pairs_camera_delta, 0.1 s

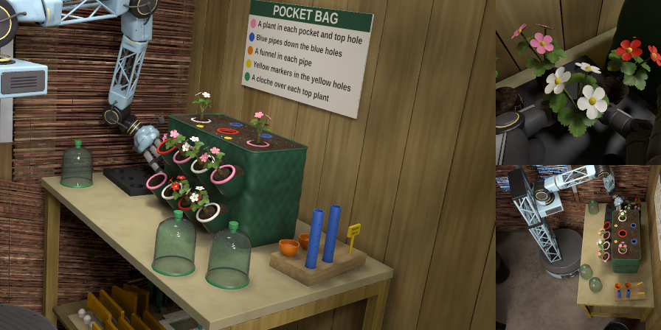R -270 -10 2201, 75 65 13, -7 27 -96, 7, tips 0 -18 157, 30 115 165, 0 13 160, -30 115 165. Camera 682, 11 -96 -27

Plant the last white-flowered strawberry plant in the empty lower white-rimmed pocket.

position x=+0 y=+0 z=+0 grip=-7 thumb thumb_x=+0 thumb_y=+4 thumb_z=-2 index index_x=+0 index_y=-8 index_z=+5 middle middle_x=+0 middle_y=-5 middle_z=-3 ring ring_x=+0 ring_y=-8 ring_z=+5
